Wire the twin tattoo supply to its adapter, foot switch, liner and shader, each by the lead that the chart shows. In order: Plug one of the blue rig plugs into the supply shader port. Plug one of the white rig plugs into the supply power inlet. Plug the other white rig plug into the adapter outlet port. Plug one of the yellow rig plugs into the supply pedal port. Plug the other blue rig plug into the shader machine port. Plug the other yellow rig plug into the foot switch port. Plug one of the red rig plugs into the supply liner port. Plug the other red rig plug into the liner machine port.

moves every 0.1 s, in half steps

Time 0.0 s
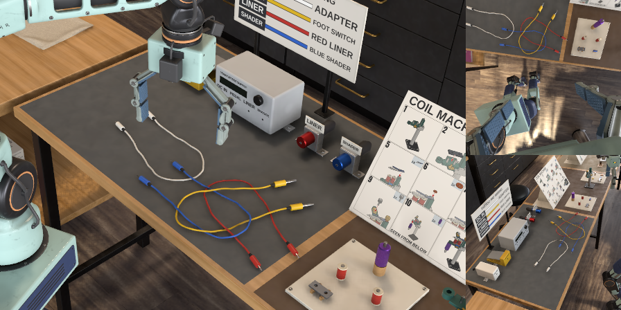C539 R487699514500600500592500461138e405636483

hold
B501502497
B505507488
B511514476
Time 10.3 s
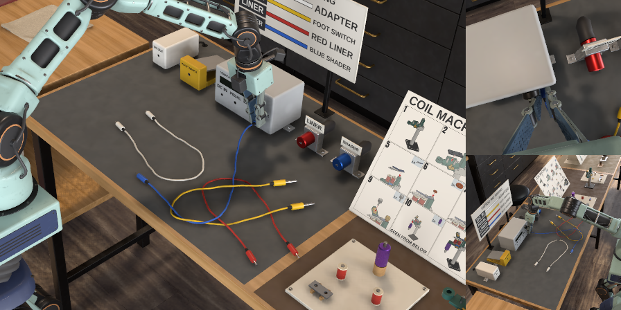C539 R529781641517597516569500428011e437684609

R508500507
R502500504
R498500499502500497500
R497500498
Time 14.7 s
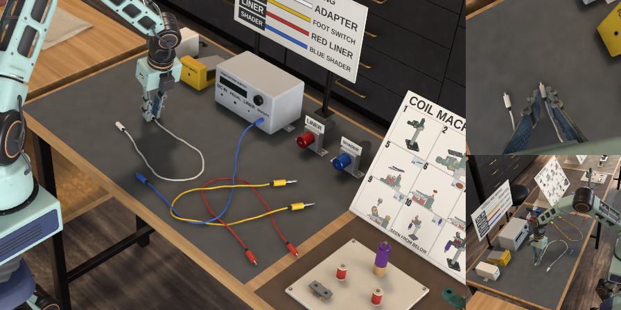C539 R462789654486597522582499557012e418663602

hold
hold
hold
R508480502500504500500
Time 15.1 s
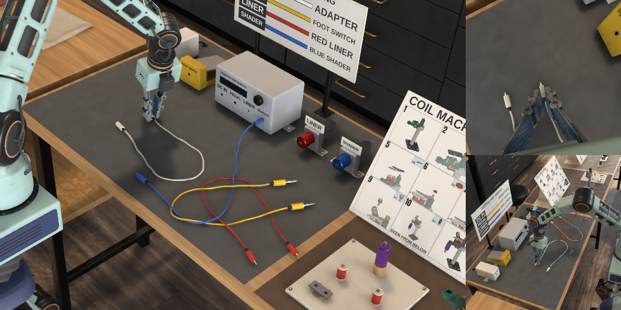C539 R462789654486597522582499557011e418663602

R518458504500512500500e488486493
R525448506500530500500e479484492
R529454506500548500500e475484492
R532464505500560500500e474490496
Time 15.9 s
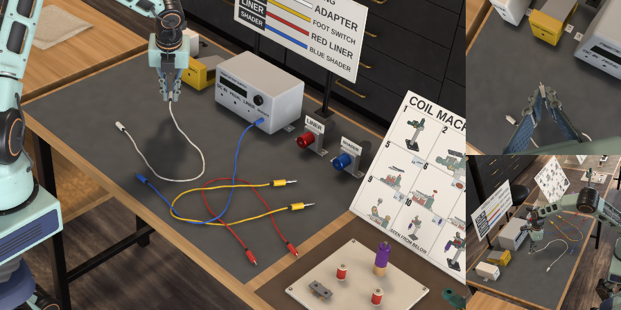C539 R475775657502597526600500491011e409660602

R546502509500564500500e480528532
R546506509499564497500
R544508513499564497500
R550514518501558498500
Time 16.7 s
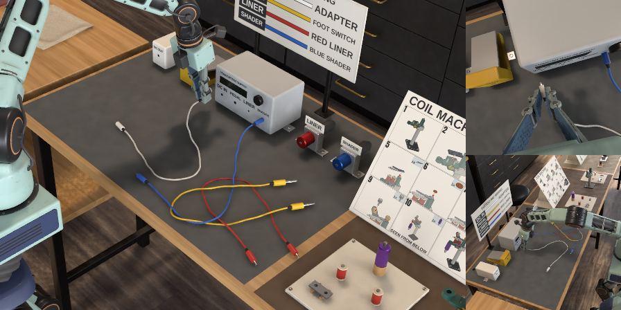C539 R495781665518597517569500428011e410679616

hold
hold
hold
R513498498
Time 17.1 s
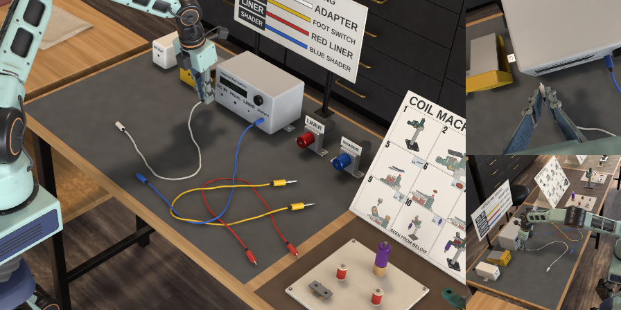C539 R496782666519597518569500428011e411679616

R524498498
R525500501e514514504
R517500506
R511498509501500498500
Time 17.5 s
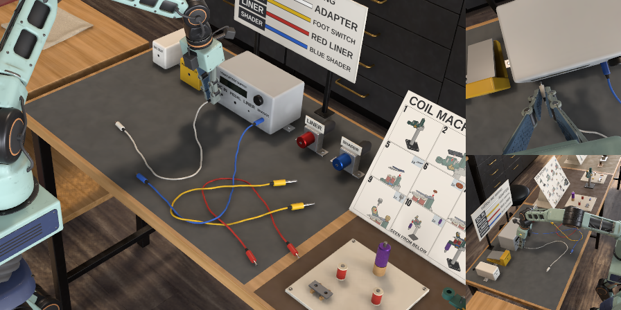C539 R501781666519597518570500428011e414681617

R509500508
R508502507
R509500508
hold
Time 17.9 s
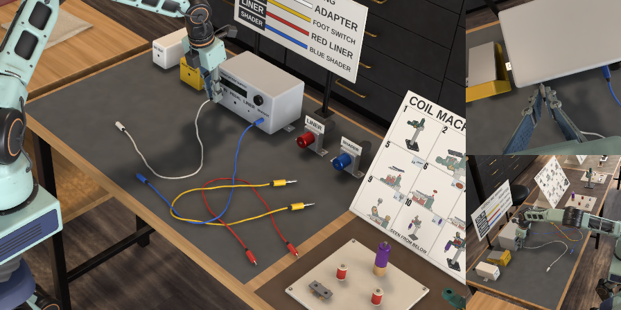C539 R502781667519597518570500428011e415683617

hold
hold
R508500510
R513500513
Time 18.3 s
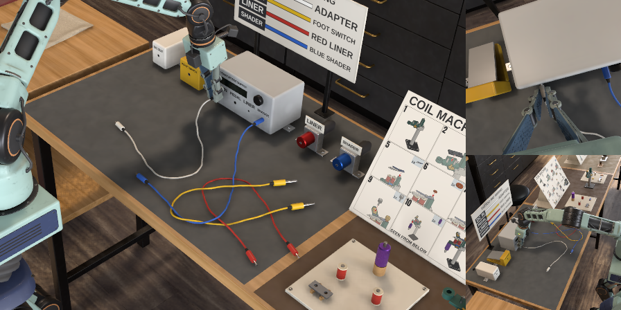C539 R502781667518597517570500428011e416683618

R517500518
R519500519
R517498515
R513498513
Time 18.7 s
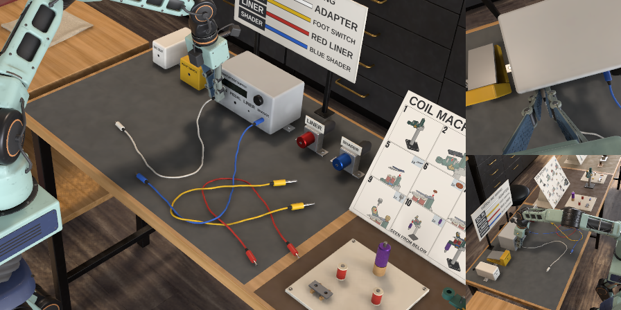C539 R503781668517597516570500428011e418685618

R508498507
R502500504
R498500499
R497498498
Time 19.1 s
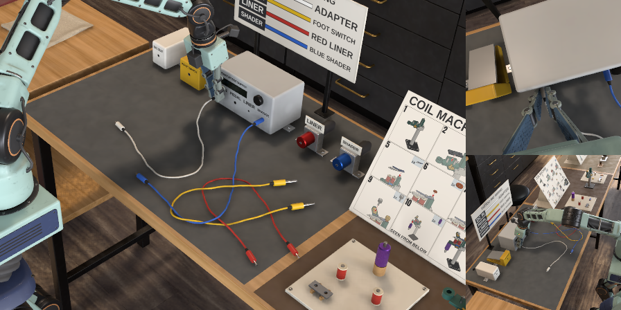C539 R503781668519596518570500428011e416683618

R497498498
hold
hold
R497498498499500502515
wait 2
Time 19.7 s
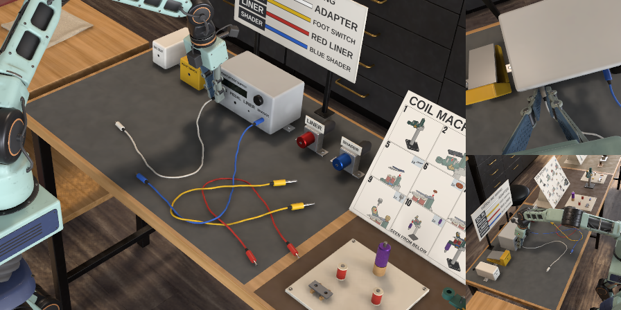C539 R503781668519597518570500428019e416683617

hold
hold
hold
R492484493
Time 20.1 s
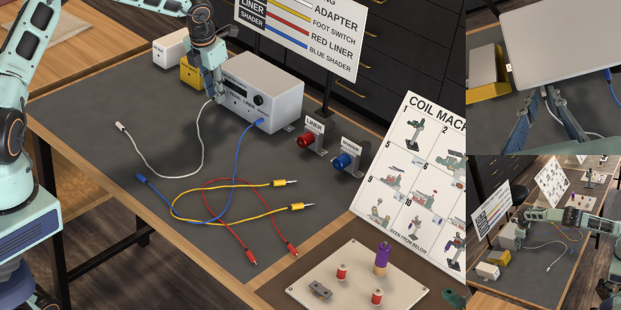C539 R502781668519597518570500428026e416683617

R478456482
R456442473501488498500e457440474
R430450465500466500500e454426460
R420470463499448502500e466426451
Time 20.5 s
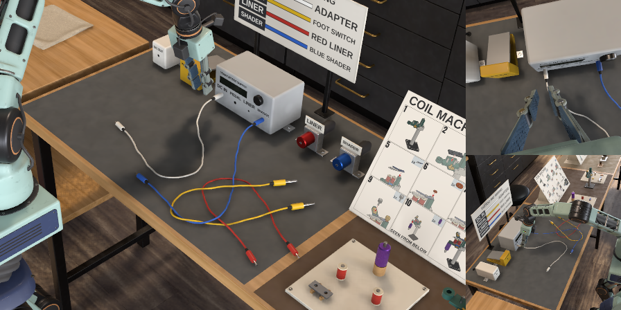C539 R491770661516596522580500441026e408671612

R422490467499438502500e483436450
R424502470497434501500e496448453
R424504470497432501500e500454453
R427504470499434502500e503460457
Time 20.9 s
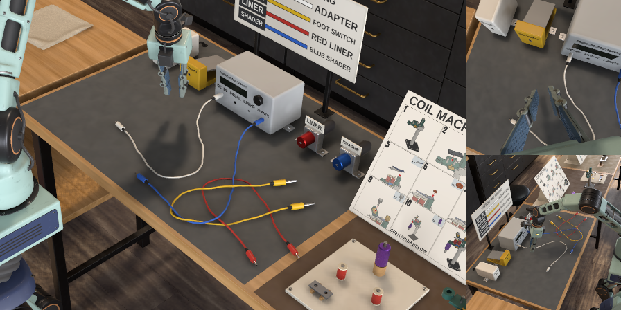C539 R475770655505596526599499485026e406658601

R426504471499434502500e503466460
R426504471499432502500e503472464
R424504470499432502500
R424510468499434502500
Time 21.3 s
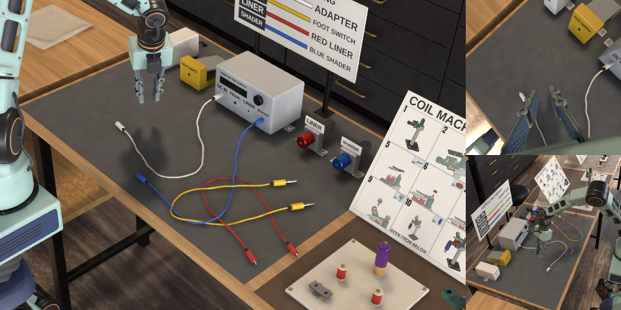C539 R459771648492596525594499534026e406651592

R422518467499438502500
R427528470499452502500
R442534476500474500500
R463530484
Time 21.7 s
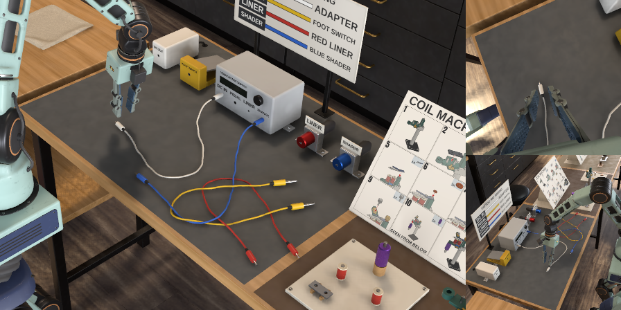C539 R445778642485597522580499560026e406648588

R484514492499498502500
hold
hold
R502520501500504500500e500510516
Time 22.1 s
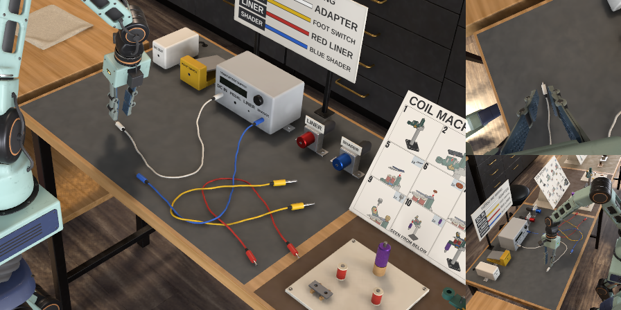C539 R444779642485596521580499560026e406648588

R500540500500508500500
R500546500
R501536498
R498526499
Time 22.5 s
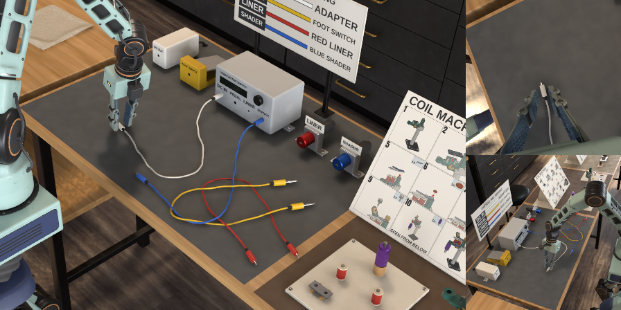C539 R444788641485597522582500558026e408652593

R500518500500502500500
R500510500
hold
hold
R500504500500500500490
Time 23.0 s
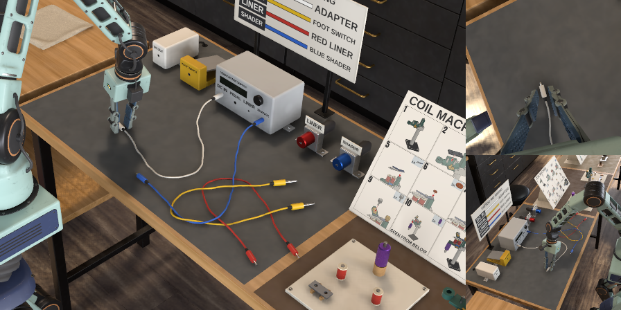C539 R444789642485596522582500557026e409653594

R500504500500500500490
R498506499500500500490
R498504499500500500484
hold
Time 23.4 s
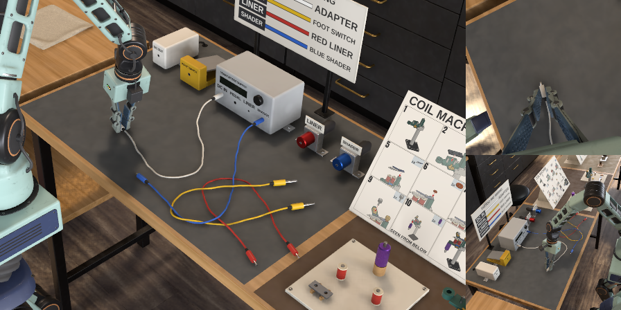C539 R444789641486596522582499557012e409653594

hold
hold
hold
R501480510
